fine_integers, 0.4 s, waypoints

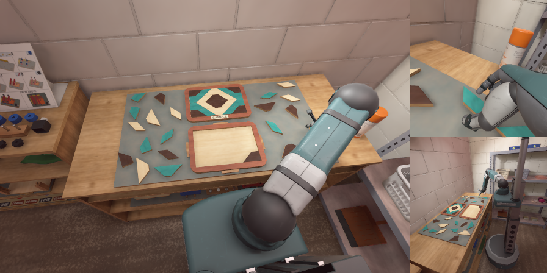R 469 -539 83, 51 -2 -86, 2 -100 3, 31, tips 15 15 124, 15 79 125, 6 43 75. Base. Head -13 57. Camera 8 158 906, 53 -12 -84, -22 -98 0
46888,-53916,8292,30066,458,8202,3103,1511,1512,12424,1519,7885,12527,601,4344,7467,0,0,0,-2199,10014

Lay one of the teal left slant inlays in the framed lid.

47637,-57592,5203,29624,-1658,9863,3080,1518,1510,12423,1522,7843,12526,601,4418,7443,0,0,-2,-2190,10004
